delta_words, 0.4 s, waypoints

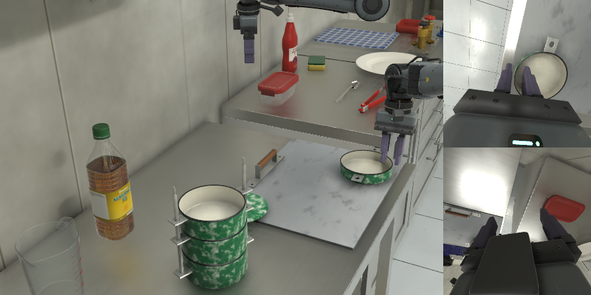R 62 551 1681, 0 100 0, 5 0 100, 94. L 404 720 1299, -9 98 -19, -89 0 45, 24. Base. Camera 797, -2 46 89, 100 4 0

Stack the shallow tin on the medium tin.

R right 0 L right 7 down 17 away 14 tipaway 0 B500500500
